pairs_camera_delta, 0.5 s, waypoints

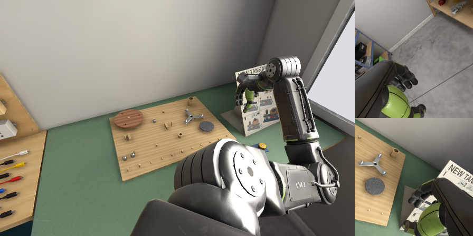R 254 -47 673, 1 77 64, -18 -63 76, 32, tips 15 23 125, 23 70 125, 6 71 126, -10 39 65, -22 40 58. L -374 569 -195, -1 77 64, 91 -27 33, 41, tips 15 -19 124, 21 -75 125, 4 -75 125, -13 -75 121, -28 -76 109. Base. Head -70 40. Camera 594, 0 -77 -64

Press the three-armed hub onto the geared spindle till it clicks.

R: position x=-83 y=-40 z=+89 rotation rx=+0.6 ry=+5.9 rz=+4.7 grip=+1 thumb thumb_x=+0 thumb_y=+0 thumb_z=+0 index index_x=+1 index_y=+0 index_z=+0 middle middle_x=+0 middle_y=+0 middle_z=+0 ring ring_x=+0 ring_y=+1 ring_z=+1 little little_x=+1 little_y=-1 little_z=+1 | L: position x=+0 y=+0 z=+0 grip=-1 thumb thumb_x=+0 thumb_y=+0 thumb_z=+0 index index_x=+0 index_y=+0 index_z=+0 ring ring_x=+0 ring_y=+0 ring_z=+0 little little_x=+0 little_y=+0 little_z=+0
